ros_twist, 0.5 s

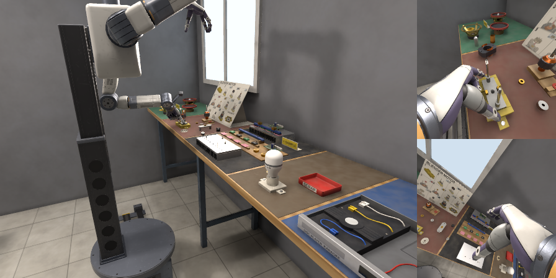R 450 47 1372, 0 0 -100, 100 0 0, 96, tips 15 -12 123, 21 106 124, 4 106 125, -13 107 122, -28 104 102. L 419 337 843, 52 1 -86, 1 -100 0, 72, tips 15 12 123, 15 -106 124, 6 -44 74, -10 -40 66, -22 -39 60. Camera -47 -1210 1237, 38 87 -31, 91 -40 -3

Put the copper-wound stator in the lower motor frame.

right_twist: {linear: {x: 0.000, y: 0.000, z: 0.000}, angular: {x: 0.00, y: 0.00, z: 0.00}}
right_gripper: {position: 0.096}
right_thumb: {thumb_x: 0.000, thumb_y: 0.000, thumb_z: 0.000}
right_index: {index_x: 0.000, index_y: 0.000, index_z: 0.000}
right_middle: {middle_x: 0.000, middle_y: 0.000, middle_z: 0.000}
right_ring: {ring_x: 0.000, ring_y: 0.000, ring_z: 0.000}
right_little: {little_x: 0.000, little_y: 0.000, little_z: 0.000}
left_twist: {linear: {x: -0.016, y: 0.083, z: 0.163}, angular: {x: -0.03, y: 0.40, z: 0.19}}
left_gripper: {position: 0.072}
left_thumb: {thumb_x: 0.000, thumb_y: 0.000, thumb_z: 0.000}
left_index: {index_x: 0.000, index_y: 0.000, index_z: 0.000}
left_middle: {middle_x: 0.000, middle_y: 0.000, middle_z: 0.000}
left_ring: {ring_x: 0.000, ring_y: 0.000, ring_z: 0.000}
left_little: {little_x: 0.000, little_y: 0.000, little_z: 0.000}
